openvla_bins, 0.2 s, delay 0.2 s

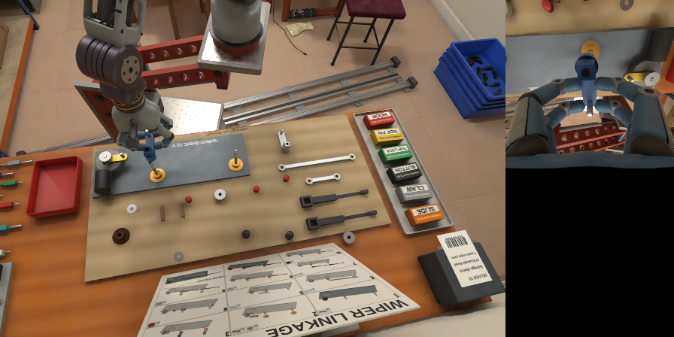R -252 -64 694, -6 45 89, -98 12 -13, 15, tips 18 -17 130, 18 14 130, -18 14 130, -18 -15 130. Base. Camera 1508, 5 -45 -89

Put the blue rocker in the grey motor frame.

127 131 132 128 128 128 1 128 128 128 128 128 128 128 128 128 128 128 128 128 128 128
